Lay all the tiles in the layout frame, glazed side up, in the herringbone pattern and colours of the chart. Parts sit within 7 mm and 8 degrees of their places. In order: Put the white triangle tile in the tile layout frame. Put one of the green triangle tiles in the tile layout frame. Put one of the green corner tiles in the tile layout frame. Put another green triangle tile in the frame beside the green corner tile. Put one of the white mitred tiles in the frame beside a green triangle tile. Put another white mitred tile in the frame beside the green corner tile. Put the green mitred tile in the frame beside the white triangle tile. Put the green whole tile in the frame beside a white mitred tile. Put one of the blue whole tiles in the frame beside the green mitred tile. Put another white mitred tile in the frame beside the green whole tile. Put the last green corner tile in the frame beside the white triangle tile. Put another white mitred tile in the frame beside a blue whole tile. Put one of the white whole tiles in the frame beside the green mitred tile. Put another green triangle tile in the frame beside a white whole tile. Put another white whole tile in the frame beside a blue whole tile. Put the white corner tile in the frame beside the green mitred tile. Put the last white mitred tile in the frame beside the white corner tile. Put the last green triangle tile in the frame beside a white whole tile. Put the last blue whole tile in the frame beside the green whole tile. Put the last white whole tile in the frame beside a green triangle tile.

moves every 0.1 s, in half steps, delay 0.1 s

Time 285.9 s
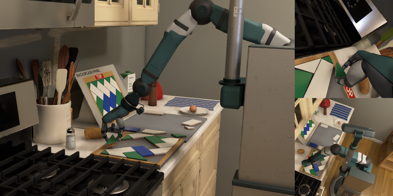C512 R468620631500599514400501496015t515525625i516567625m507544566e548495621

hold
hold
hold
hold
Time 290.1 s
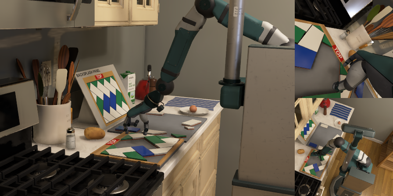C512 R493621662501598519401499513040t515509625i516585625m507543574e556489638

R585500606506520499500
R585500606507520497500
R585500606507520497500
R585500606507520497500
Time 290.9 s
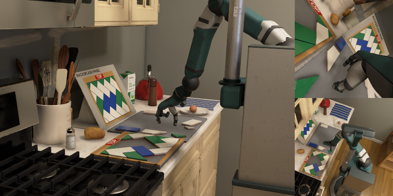C512 R528621705511596526409499541040t515509625i516585625m507543574e573487661

R585506604505520497500
R587506606505520495500
R584508602505518495500
R577508593507516497500
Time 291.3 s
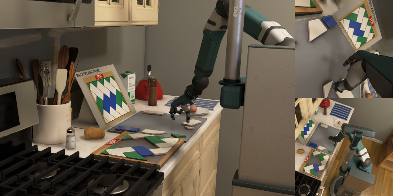C512 R546622726517595527416500554040t515509625i516585625m507543574e583490672

R562508574505512497500
R546506554503508496500
R526502530502504498500
R511500510
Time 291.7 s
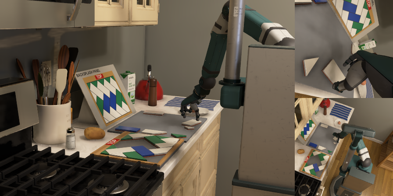C512 R559624742522594527421500561040t515509625i516585625m507543574e590494679

hold
R502500500
hold
hold
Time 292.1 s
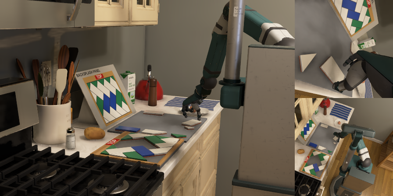C512 R560624743522593528421500562040t515509625i516585625m507543574e591494679

hold
hold
R498510498
R497520495
R497526495
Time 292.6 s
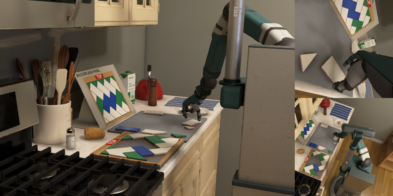C512 R560625743522593528421500562040t515509625i516585625m507543574e591494679

R499522496
R498516498
R498510500
R500504500
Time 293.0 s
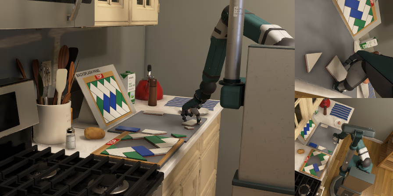C512 R560629742522593528421500561040t515509625i516585625m507543574e590498681

hold
Rt500501500i500497500
Rt500506500i500492500m500500498
Rt500509499i500489499m500500497
Rt501510499i501490499m500500497
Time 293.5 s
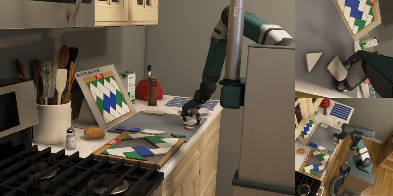C512 R560629742522593528421500561035t515512625i515580625m507543573e590499681

R500500500t501511499i501490499m500500497
R500490500i501490499m500500497
R500480500t501511499m500500497
R500470500t500511499i500490499m500500497
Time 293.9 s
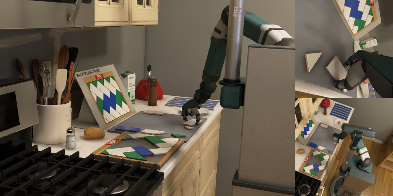C512 R560628742522593528421500561031t515514624i516577625m507543569e590498681

R500468498m500500497
R500476500
Rm500500497
hold
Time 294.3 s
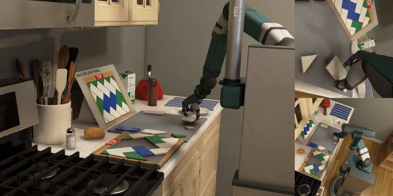C512 R560623742522593528421500561031t515515625i515577625m507543566e590493679

hold
R489486492497504506500m500501499
R474470482494508511500
R452456468489514517500
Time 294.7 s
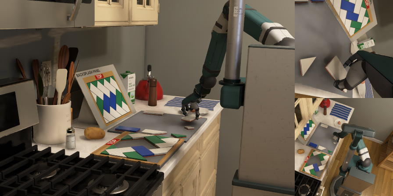C512 R558621742520594526422499563031t515515625i515577625m507544564e590493678

R432452457484518524500
R417460447480522527500
R408476442477524531500
R402488439475526531500
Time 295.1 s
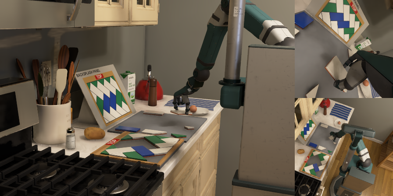C512 R543613732506599513432494574031t515515625i515577625m507544563e586486672

R402498439473528530500
R404504439473526528500
R412510442476524527500
R428510453481520521500
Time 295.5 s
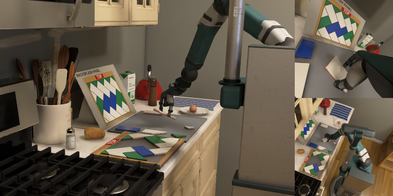C512 R522613719485599495449497586031t515515625i515577625m507544563e578486666

R451510466486514514500
R472504482493508509500
hold
hold
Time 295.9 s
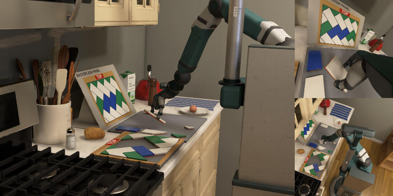C512 R513615713475596488457500591031t515515625i515577625m507544563e573489663

hold
B497500500
B489500500
B477500500
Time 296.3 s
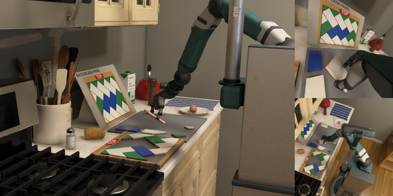C512 R513615712475596488458500591031t515515625i515577625m507544563e572489663

B465500501
B455500502
B446500503
B440500502
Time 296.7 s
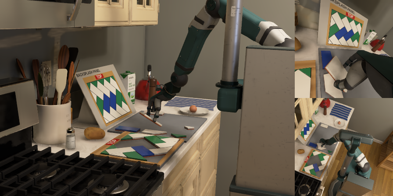C512 R507615697475596488458500591031t515515625i515577625m507544563e568489650

Rt500510499i502489499m500501499 B435500501
B433500501
B432500501
B436500501
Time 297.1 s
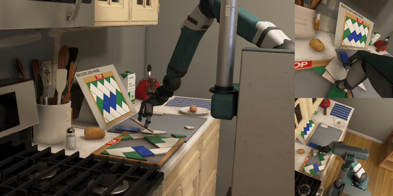C512 R497615671475596488457500590032t514515625i516577626m507545563e558489625

B442500500
B449500500
B457500500
R500500500 B468500500
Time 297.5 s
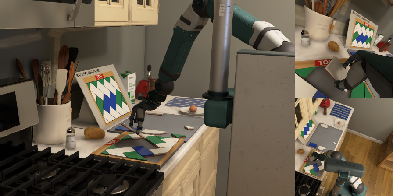C512 R489615649475596489457500590032t514515625i516577626m507545563e550489602

B480500500
hold
hold
hold
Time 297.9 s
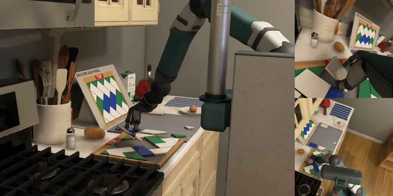C512 R486615642475596489457500590032t514515625i516577626m507545563e546489592

hold
hold
hold
hold
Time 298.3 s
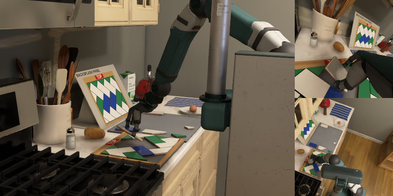C512 R486615642475596488457500590032t514515625i516577626m507545563e546489593

hold
hold
hold
hold
hold
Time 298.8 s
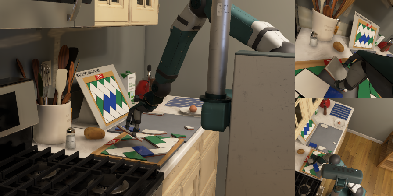C512 R486615642475596488457500590032t514515625i516577626m507545563e546489593

Rt502510499
hold
hold
R502508502499504504500
R502518502497508506500
